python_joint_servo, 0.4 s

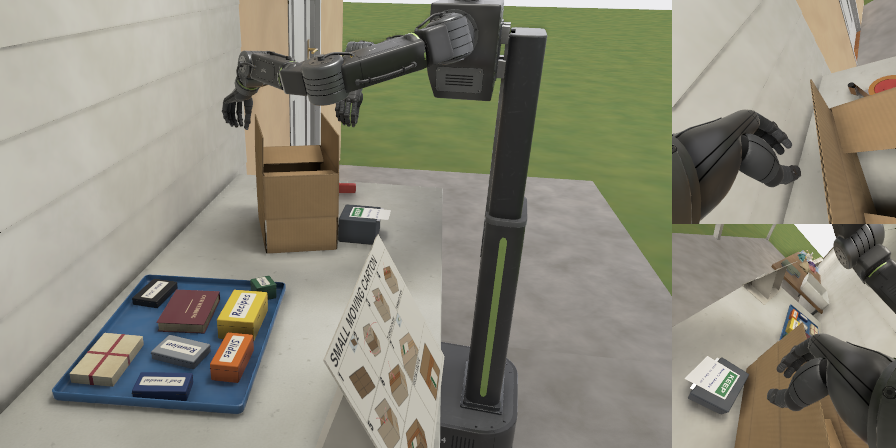R joints 63 36 -79 127 71 -62 -3, 343 16 334, 0 0 -100, 1 100 0, 24, tips 13 21 105, 17 57 105, 3 58 105, -10 58 102, -23 60 92. L joints 71 39 -74 82 70 -54 7, 629 149 335, 0 0 -100, -82 57 0, 24, tips 12 -20 105, 18 -57 106, 3 -57 106, -10 -58 102, -23 -60 92. Torso joints 893. Base. Camera -70 1667 746, 25 -88 -40, -96 -27 1
right.servo_j([1.102, 0.633, -1.375, 2.214, 1.241, -1.075, -0.044])
right.gripper.move(0.024)
right.move_thumb(0.013, 0.021, 0.105)
right.move_index(0.017, 0.057, 0.105)
right.move_middle(0.003, 0.058, 0.105)
right.move_ring(-0.010, 0.058, 0.102)
right.move_little(-0.023, 0.060, 0.092)
left.servo_j([1.231, 0.683, -1.295, 1.430, 1.228, -0.946, 0.123])
left.gripper.move(0.024)
left.move_thumb(0.012, -0.020, 0.105)
left.move_index(0.018, -0.057, 0.106)
left.move_middle(0.003, -0.057, 0.106)
left.move_ring(-0.010, -0.058, 0.102)
left.move_little(-0.023, -0.060, 0.092)
torso.move(0.893)
base.move(0.000, 0.000, 0.000)

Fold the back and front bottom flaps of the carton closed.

right.servo_j([1.097, 0.508, -1.390, 1.979, 1.267, -1.039, -0.165])
right.move_ring(-0.011, 0.058, 0.102)
left.servo_j([1.174, 0.744, -1.344, 1.627, 1.090, -0.916, 0.313])
left.gripper.move(0.025)
left.move_middle(0.003, -0.058, 0.105)
left.move_ring(-0.010, -0.059, 0.102)
left.move_little(-0.023, -0.061, 0.092)
